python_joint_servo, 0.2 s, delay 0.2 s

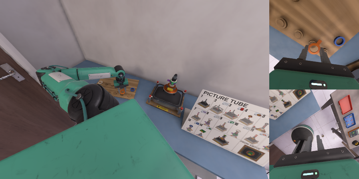R joints 121 63 -103 123 -71 95 -131, 453 -291 339, 1 0 -100, 17 -99 1, 18. L joints 110 118 -127 122 -108 79 81, 272 578 56, 1 0 -100, 95 -30 1, 41. Torso joints 633. Base. Head 59 47. Camera 93 69 644, 35 58 -73, 86 -52 0
right.servo_j([2.103, 1.097, -1.796, 2.141, -1.244, 1.653, -2.284])
right.gripper.move(0.018)
left.servo_j([1.921, 2.067, -2.216, 2.123, -1.889, 1.372, 1.408])
left.gripper.move(0.041)
torso.move(0.633)
base.move(0.000, 0.000, 0.000)
head.move(1.030, 0.819)

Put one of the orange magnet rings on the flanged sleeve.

left.servo_j([1.958, 1.939, -2.153, 2.178, -1.807, 1.464, 1.280])
left.gripper.move(0.032)
head.move(1.027, 0.819)
